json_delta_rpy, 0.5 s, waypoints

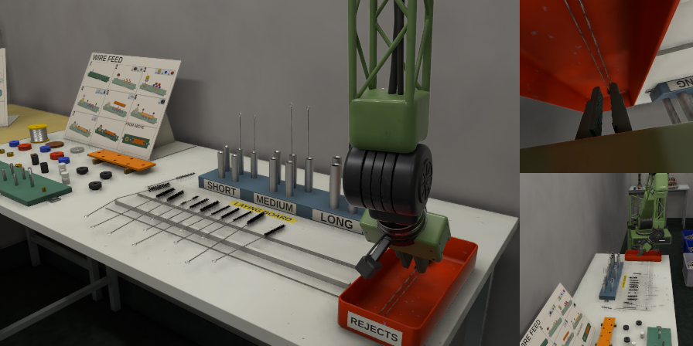R 507 -101 808, -9 -59 -80, 99 -16 0, 14. Base. Camera 401 610 1206, 45 -83 -33, -88 -47 -1

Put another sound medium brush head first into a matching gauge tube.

{"arm": {"position": {"x": 99.3, "y": 7.0, "z": 53.1}, "rotation": {"roll": -2.7, "pitch": 0.3, "yaw": -1.4}}, "base": {"forward": 0.1, "left": 0.0, "turn_left": 0.0}}
